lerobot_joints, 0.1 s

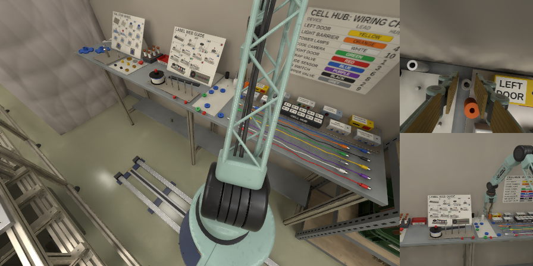R joints 69 37 102 -12 27 30, 311 -802 54, 1 -26 -97, -100 -2 0, 34. Torso joints 48. Base. Camera 25 148 612, 37 -51 -77, -81 -59 0
{"j1.pos": 68.6, "j2.pos": 36.9, "j3.pos": 102.5, "j4.pos": -11.5, "j5.pos": 26.8, "j6.pos": 30.0, "grip.pos": 19, "t1.pos": 47.9, "forward.pos": 0.0, "left.pos": 0.0, "turn_left.pos": 0.0}

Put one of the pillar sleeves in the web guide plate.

{"j1.pos": 68.5, "j2.pos": 36.9, "j3.pos": 102.5, "j4.pos": -11.8, "j5.pos": 26.9, "j6.pos": 30.9, "grip.pos": 4, "t1.pos": 47.9, "forward.pos": 0.2, "left.pos": 0.0, "turn_left.pos": 0.0}
